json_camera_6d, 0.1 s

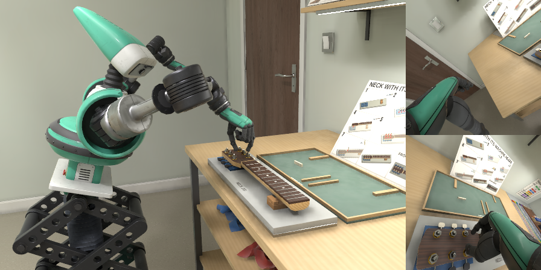R 127 40 1222, 5 97 24, 96 2 -27, 13, tips 15 27 124, 15 67 126, 6 43 70, -10 40 63, -22 39 57. L -73 -173 1542, 5 97 25, -96 11 -24, 96, tips 15 12 123, 21 -106 124, 4 -106 125, -13 -107 122, -28 -104 102. Base. Camera 432, -5 -97 -25
{"right": {"position": [0.127, 0.040, 1.222], "rotation": [0.272, -0.245, 0.931, 0.961, 0.023, -0.275], "gripper": 0.013, "thumb": [0.015, 0.027, 0.124], "index": [0.015, 0.067, 0.126], "middle": [0.006, 0.043, 0.070], "ring": [-0.010, 0.040, 0.063], "little": [-0.022, 0.039, 0.057]}, "left": {"position": [-0.073, -0.173, 1.542], "rotation": [0.259, 0.228, -0.939, -0.965, 0.106, -0.240], "gripper": 0.096, "thumb": [0.015, 0.012, 0.123], "index": [0.021, -0.106, 0.124], "middle": [0.004, -0.106, 0.125], "ring": [-0.013, -0.107, 0.122], "little": [-0.028, -0.104, 0.102]}, "base": [0.000, 0.000, 0.000]}

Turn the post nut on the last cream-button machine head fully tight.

{"right": {"position": [0.108, 0.042, 1.217], "rotation": [-0.074, -0.246, 0.966, 0.996, -0.064, 0.060], "gripper": 0.013, "thumb": [0.015, 0.027, 0.124], "index": [0.015, 0.067, 0.126], "middle": [0.006, 0.043, 0.072], "ring": [-0.010, 0.040, 0.065], "little": [-0.021, 0.039, 0.058]}, "left": {"position": [-0.073, -0.173, 1.542], "rotation": [0.259, 0.229, -0.938, -0.965, 0.107, -0.240], "gripper": 0.096, "thumb": [0.015, 0.012, 0.123], "index": [0.021, -0.106, 0.124], "middle": [0.004, -0.106, 0.125], "ring": [-0.013, -0.107, 0.122], "little": [-0.028, -0.104, 0.102]}, "base": [0.000, 0.000, 0.000]}
